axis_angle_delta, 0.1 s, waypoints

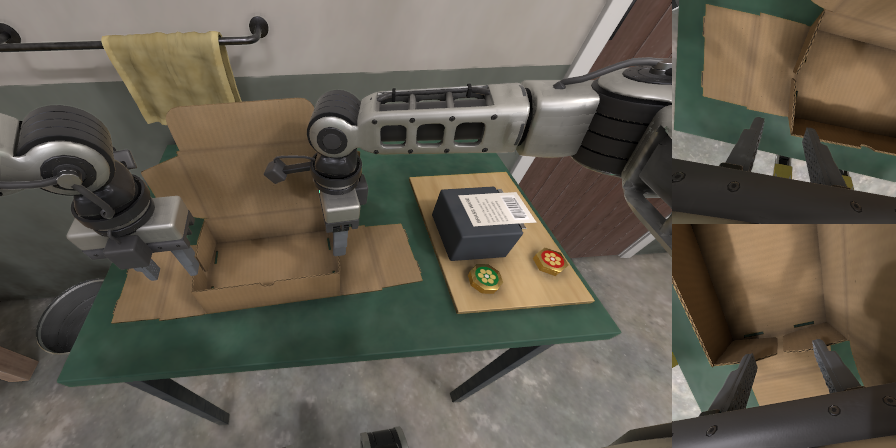R 436 -55 81, 2 0 -100, 100 3 2, 64. L 374 189 116, 4 -1 -100, 0 -100 1, 45. Base. Head -8 50. Camera 115 -11 485, 64 -9 -76, -14 -99 0

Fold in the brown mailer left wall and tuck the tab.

right position: -0.3 0.0 -1.3; rotation: -0.29 0.85 0.45 1.0; gripper: 6.4
left position: 2.7 6.6 -2.3; rotation: 0.56 -0.82 -0.11 0.8
base: 0.0 0.0 0.0
head: 0.5 -0.2
